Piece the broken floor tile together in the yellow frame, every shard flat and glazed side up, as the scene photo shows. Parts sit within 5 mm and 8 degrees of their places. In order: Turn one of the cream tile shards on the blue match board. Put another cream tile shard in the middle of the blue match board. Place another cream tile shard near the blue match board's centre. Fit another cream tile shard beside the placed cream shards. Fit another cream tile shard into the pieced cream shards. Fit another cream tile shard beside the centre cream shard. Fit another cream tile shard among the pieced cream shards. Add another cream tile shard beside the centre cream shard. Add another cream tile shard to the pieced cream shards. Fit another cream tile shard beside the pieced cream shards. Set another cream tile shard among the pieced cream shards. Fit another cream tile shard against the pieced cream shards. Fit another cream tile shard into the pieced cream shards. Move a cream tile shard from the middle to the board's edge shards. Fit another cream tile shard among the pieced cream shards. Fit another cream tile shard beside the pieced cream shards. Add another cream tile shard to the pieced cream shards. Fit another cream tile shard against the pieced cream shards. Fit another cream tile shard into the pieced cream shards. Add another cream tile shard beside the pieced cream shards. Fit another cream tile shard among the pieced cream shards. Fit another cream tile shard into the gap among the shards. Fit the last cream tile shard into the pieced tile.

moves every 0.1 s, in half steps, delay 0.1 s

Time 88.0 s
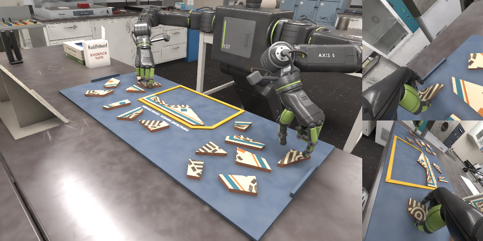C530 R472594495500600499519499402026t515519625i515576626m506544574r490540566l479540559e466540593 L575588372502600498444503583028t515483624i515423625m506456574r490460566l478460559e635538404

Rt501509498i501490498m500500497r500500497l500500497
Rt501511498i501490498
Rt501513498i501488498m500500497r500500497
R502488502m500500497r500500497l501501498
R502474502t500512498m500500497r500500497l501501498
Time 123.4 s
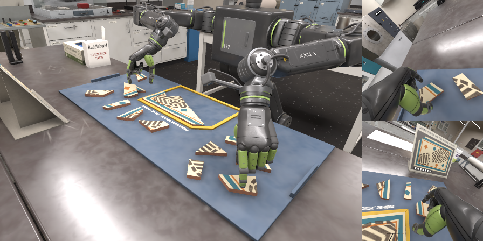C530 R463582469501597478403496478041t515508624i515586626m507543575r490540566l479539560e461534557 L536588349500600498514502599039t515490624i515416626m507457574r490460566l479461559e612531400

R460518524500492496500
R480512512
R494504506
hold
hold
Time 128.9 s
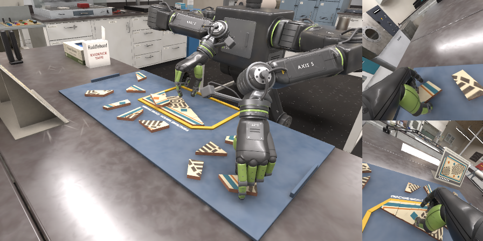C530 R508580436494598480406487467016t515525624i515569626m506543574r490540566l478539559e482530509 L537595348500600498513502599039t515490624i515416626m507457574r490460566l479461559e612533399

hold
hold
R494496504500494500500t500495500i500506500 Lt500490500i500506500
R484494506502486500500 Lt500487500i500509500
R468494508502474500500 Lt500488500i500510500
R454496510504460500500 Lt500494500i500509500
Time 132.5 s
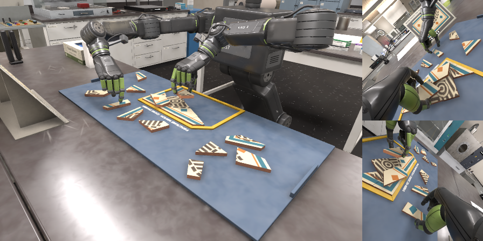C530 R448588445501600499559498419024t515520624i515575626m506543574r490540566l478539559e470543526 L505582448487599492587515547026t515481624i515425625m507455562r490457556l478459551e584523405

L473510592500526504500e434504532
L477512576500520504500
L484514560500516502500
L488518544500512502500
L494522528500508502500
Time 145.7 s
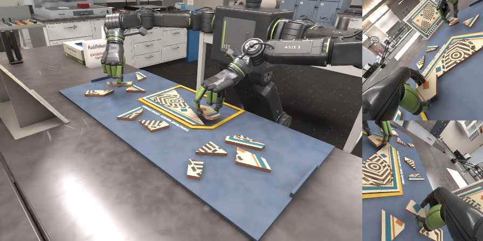C530 R447584467500600500503500400011t515529624i515565625m506545562r490542556l478541551e460540564 L526589424486599491593516534045t515484624i523425625m506425626r490458556l478459551e623533401

hold
hold
L500498502
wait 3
L500502500
L500506500
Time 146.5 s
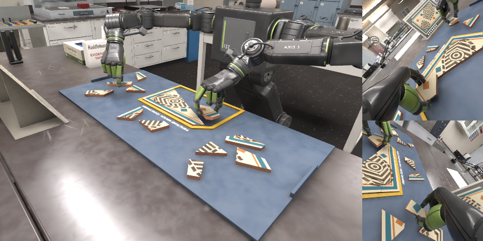C530 R447583467500600500503500400011t515529624i515565625m506545562r490542556l478541551e460540564 L526589424486599491593516534045t515484624i523425625m506425626r490458556l478459551e623533401

R502498502 L500510500498500502500
L500512500
L502510502500500500500
L500506502
L500502498
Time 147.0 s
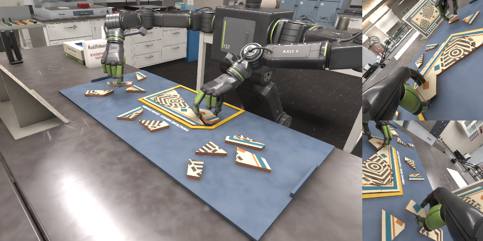C530 R447583467500600500503500400011t515529624i515565625m506545562r490542556l478541551e460540565 L526593423485599491593517534045t515484624i523425625m506425626r490458556l478459551e623535401

L500500494
L500498496
hold
Lt502483497i500508499m499509497r500499500
hold
Lt501487499i500506500m500507498
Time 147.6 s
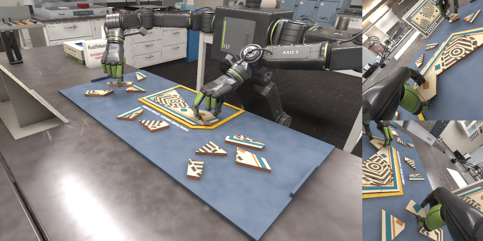C530 R447583467500600500503500400011t515529624i515565625m506545562r490542556l478541551e460540565 L526593422485599491593517534045t515484624i524425625m506425626r490457556l478459551e623535401

Lt500496500i499502500m500502500
Lt499501500i499499500m500499501r500501500
Lt499502499i500496499m500496500
Lt500504500i500495500m500495500
Lt500503500m500495500
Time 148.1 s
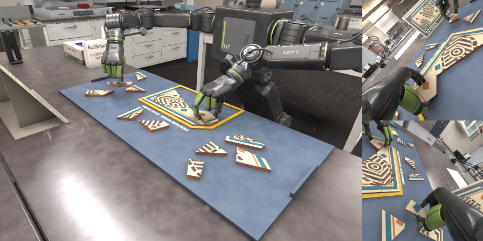C530 R447583467500600500503500400011t515529624i515565625m506545562r490542556l478541551e460540565 L525593422485598491593517534049t515487624i523423625m506423626r490458556l478459551e623535401

Lt500501500i500497500r500500503l501502502
Lr500501504l500502505
Lm500499499
Ll500501503
Lr500500502l501501502
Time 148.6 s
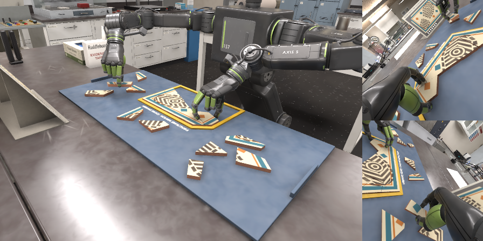C530 R447583467500600500503500400011t515529624i515565625m506545562r490542556l478541551e460540565 L525593422485598491593517534055t515488624i524418625m506418626r490459560l478461555e623535401

L498498500l501501502
L494498498r500500502
Lr500500502l500500502
hold
Lr500500502l500499501
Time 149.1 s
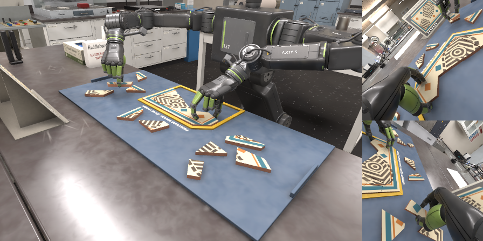C530 R447583467500600500503500400011t515529624i515565625m506545562r490542556l478541551e460540565 L525593422485599491593517534056t515489624i524418625m506418625r490459563l479462559e622535400

Ll500499501
L502490502r500500502
L504478504r500501501
L504470504
L504468502
L502478502
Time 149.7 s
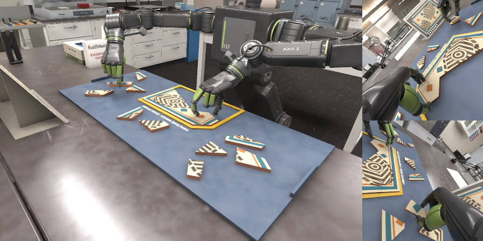C530 R447583467500600500503500400011t515529624i515565625m506545562r490542556l478541551e460540565 L525589422485598491593517534056t515489624i524418625m506418625r490460566l479461560e623534401

hold
hold
hold
Li500499500m500501500
Lt499505501i498493501m499511497
Lt500514501i495484501m499526482
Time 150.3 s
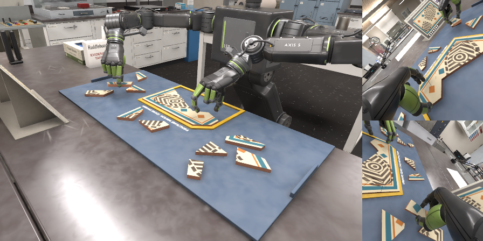C530 R447583467500600500503500400011t515529624i515565625m506545562r490542556l478541551e460540565 L525587422485598491593517534056t515489624i524418625m506418625r490460566l479461560e623533401

Lt500520499i494480499m500533464
Lt501517498i494485497m501524461
Lt500510498m501511474
hold
Lm500501494
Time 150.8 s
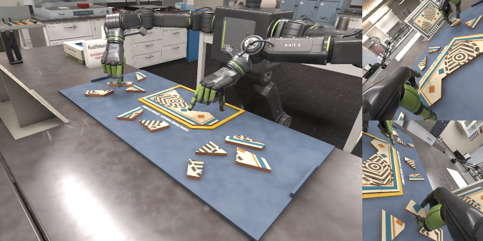C530 R447583467500600500503500400011t515529624i515565625m506545562r490542556l478541551e460540565 L525587422485598491593517534071t515511623i516396624m506456581r490460566l479461560e623533401

Lm500500495
R506498504500504500500 L500488496500496500500t500489501i500512501
R518498504498510500500 L498472484500492498500
R536498508496522500500 L492466464502484498500t500487501i500511500
R560498514494536500500 L488470442502472498500t500494501i500503501
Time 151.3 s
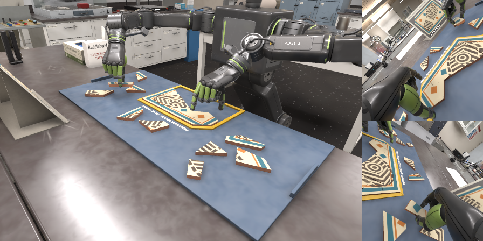C530 R448584467500600499499499400011t515529624i515565625m506545562r490542556l478541551e460539566 L525584420486599490592516537057t515503624i515407626m506456574r490460566l479461560e623532401

R578498517492544502500 L485480424504462496500t500496500i500501500e476482498
R588498517490550502500e502514514 L483488412504458496500t500495500i500505500e468482498
R594500517490554502500 L481494406504456496500t500490500i500511500m500500497r500500498l500500497
R600500515490560504500 L477496398506454496500t500501500i500499500m501500500r500500501l501500500
R606498515490562506500e499526418 L477496392506450496500t500503500m500500501l500500501
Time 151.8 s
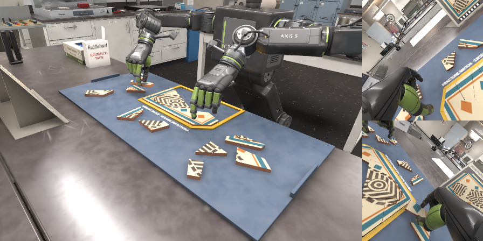C530 R469584471496600492458491410011t515529624i515565625m506545562r490542556l478541551e460540571 L520580398493599491574511567042t515493625i515415626m506456573r490460565l478461559e616528400

R612498517490564506500e507514376 L477498388506448496500i500494499e440494500
R608502517492564506500e521484346 L479500394506450498500e434496502
R598506515494558508500e539466338 L481508404504454500500e436502504
R580514515498548508500e553444354 L485520422504462500500e440508506
R554520512500534508500e553442392 L490532448502474500500
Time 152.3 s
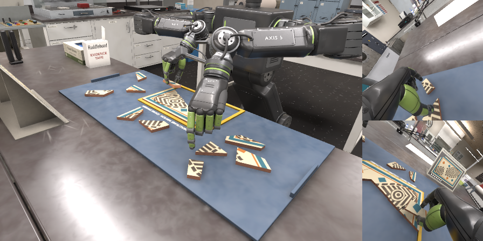C530 R497584475484598488416480449011t515529624i515565625m506545562r490542556l478541551e464540538 L514581368499600497536503593047t515496625i515411625m506456574r490460566l478461560e600527401

R532524508502520506500e536460434 L494534470500486500500
R514516506502510502500e520482468 L496524490498494500500
hold
hold
hold
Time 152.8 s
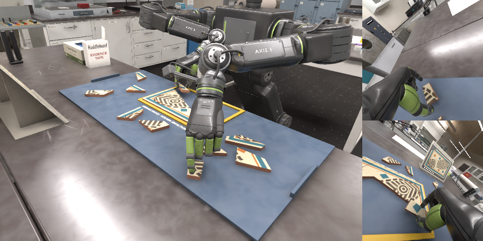C530 R505589476478597490410476464011t515529624i515565625m506545562r490542556l478541551e473531522 L512588360500600498523501597047t515496625i515410625m506456574r490460566l478461560e593530401

hold
L502500502
R498504502502500502500e502494498 L502508502
R496508500502502504500e506488492 L500516500502500500500
R498510500e506488492 L500520500
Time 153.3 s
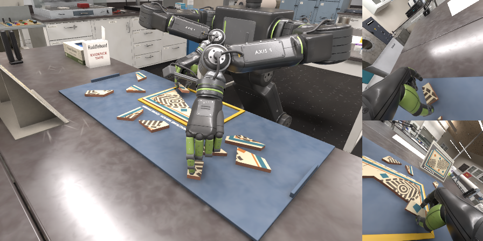C530 R505589476478597491410476464011t515529624i515565625m506545562r490542556l478541551e473530522 L513590360500600498523502597047t515496625i515410625m506456574r490460566l478461560e593530401

R500510502e506488494 L500520502
R500510504e504488496 L502518502
R500508504e502486498 L502510502
R498504504e502484500
R496500504e502484502
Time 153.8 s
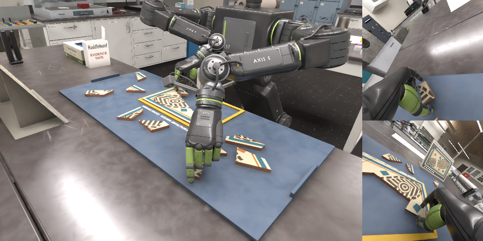C530 R505593476477597492410475465011t515529624i515565625m506545562r490542556l478541551e475527520 L513595360500600499523501597047t515496625i515410625m506456574r490460566l478461560e593533401

Rt501513496i501490497r500501499e504490500
hold
hold
hold
hold
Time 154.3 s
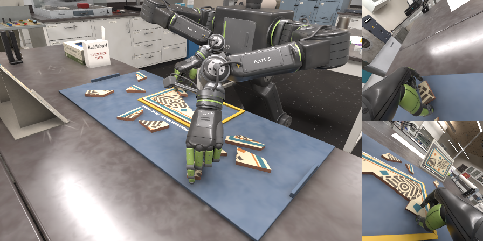C530 R504593476476597492410475465011t515529624i515565625m506545562r490543556l478541551e475525520 L513595359500600499523501597047t515496625i515410625m506456574r490460566l478461560e593533401

L498496504
hold
L500496504
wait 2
Rt500509498i501491498 Lt500496499i500507500
Rt500503499i500497499 Lt500490499i500513500
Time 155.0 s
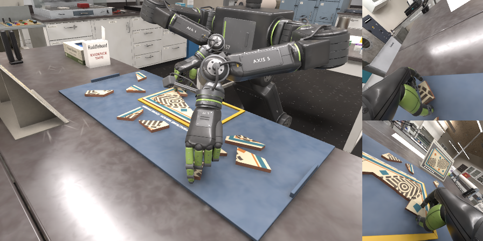C530 R504593476477597492410475465011t515529624i515565625m506545562r490543556l478541551e475525520 L513595360500600499523501597047t515496625i515410625m506456574r490460566l478461560e593533401

Rt500499500i500501500 Lt500489500i500513500
Rt500497500i500503500 Lt500488500i500506500
Rt500497500i500504500 Lt500499500i500502500r500500499
Lt500495500i500507500m500500498r500500498l501500498
Rt500497500 Lt501492499i501513498m500500497r500500497
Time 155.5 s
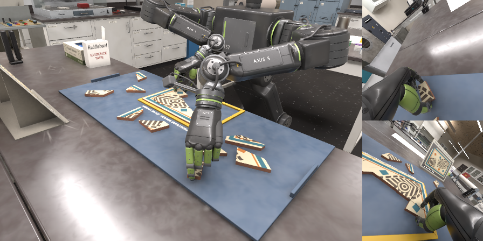C530 R504593476477597492410475465015t515527624i515568625m506545562r490543556l478541551e475525520 L513595360500600499523501597035t515488625i515419625m506456574r490460566l478461560e593533401

Lt501489499m500500497r500500497l501500497
Lt501487499i501513499m500500497r500500497
Rt501497500 Li501511499m500500497r500500497l501500497
Lm500500497r500500497
R496498500 L500494504i501512498m500500497r500500497l500500498
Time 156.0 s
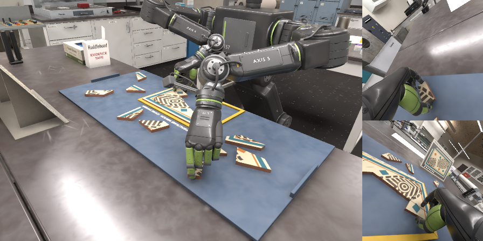C530 R504593476477597492410475465017t515525624i515570625m506545562r490543556l478541551e475525520 L513595360500600499523501597035t515489624i515422625m506456570r491460562l479461556e593533401

R492498498 L500492504m500500497r499500497l500500498
L500484504
R498500502 L500478502t500487499m500500497r500499498l500499498
Rt500500501 L500474502
R500498504t500501501 L502474504
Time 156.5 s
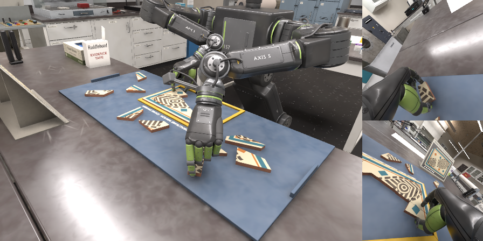C530 R503593475477597492410475465020t516523624i515570625m506545562r490543556l478541551e475524521 L513593360500600499523501597035t515489624i515422625m506456565r490460558l479460553e593532401

R500490504e502484502 L502478504m500499499r499499499l500499499
R502480504e508472500 L500484502
R504472504e510462502 L500488502
R502468504m500499504r500499502l500499502e510464506 L500490504r500498499l500499499
R502478502m500498507r500498506l500499503
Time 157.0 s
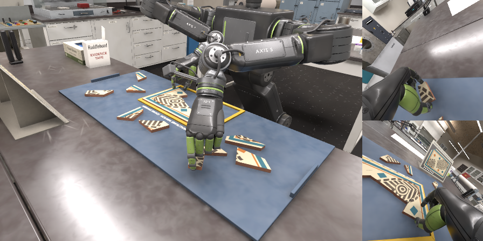C530 R503589476477597492410475465019t516523625i515570625m506545562r490543556l478541551e476519521 L513588360500600499523501597035t515489624i515422625m506455563r490459556l478459551e593530401

Rt499500500m500499508r500500505l501497504
Rm500500503r500499503l501499505
Rm500500502r500500502
R500498504m500500502r500500502l500501503
Rr500500502l500500502
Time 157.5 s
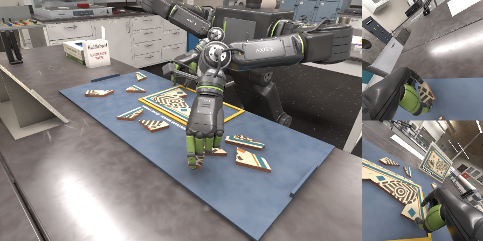C530 R503587475477597492410475465018t515524625i515570625m506543570r490541562l478539557e477516522 L512588360500600499523501597035t515489624i515422625m506455563r490457556l478458550e593530401

R494488506t500491500i500508500m500500502r500500502 L502492506500504500500
R484472510500500498500m500500502r500500502 L502484514498508500500
R464466520502500496500r500500502e482462558 L500480528498518502500
R440472532502500494500i500502500m500501502e475454586 L500484544498530500500
R420480545502498492500m500501501r500499501e463474618 L502486560498544500500
